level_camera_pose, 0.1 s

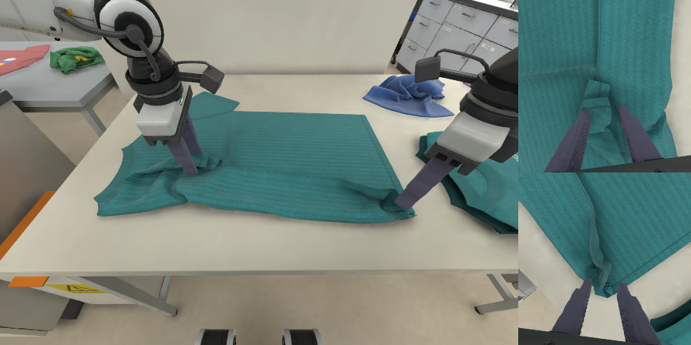R 274 298 212, 0 100 0, 75 0 66, 40. L -146 313 314, 0 99 14, 2 14 -99, 45. Base. Head 0 49. Camera 1179, 0 75 66, 100 0 0
R569575303500600500575500566040 L464578329500599514502514401045 B500500500 E500500

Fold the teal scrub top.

R569577303 L464580329
